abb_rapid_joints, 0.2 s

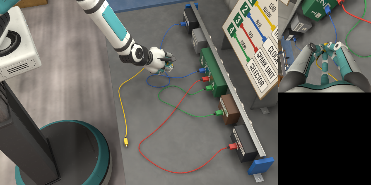R joints 32 46 110 110 31 54, 643 -215 110, 68 15 -72, -73 21 -65, 11, tips 0 -12 147, 12 -4 144, 7 11 146, -8 13 146, -14 -5 146. Torso joints 822. Base. Camera 231 -938 1016, 21 56 -80, 90 -43 -7
MoveAbsJ [31.6,46.4,109.8,109.6,30.9,53.9], vmax, fine, tool0;
g_MoveTo 11.1;
Set_thumb [0.0,-12.3,147.0];
Set_index [11.6,-3.6,143.6];
Set_middle [7.3,11.0,146.2];
Set_ring [-7.7,13.2,146.0];
Set_little [-13.6,-5.4,145.6];
Set_torso [822.2];
Set_base [0.0,0.0,0.0];

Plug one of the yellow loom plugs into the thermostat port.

MoveAbsJ [29.6,52.0,104.2,111.3,38.9,50.8], vmax, fine, tool0;
g_MoveTo 0.0;
Set_thumb [0.0,-3.2,141.9];
Set_index [4.8,-1.3,139.7];
Set_middle [0.3,0.9,139.1];
Set_ring [-1.9,2.6,139.7];
Set_little [-4.0,-1.4,140.3];
Set_base [0.2,0.0,0.0];
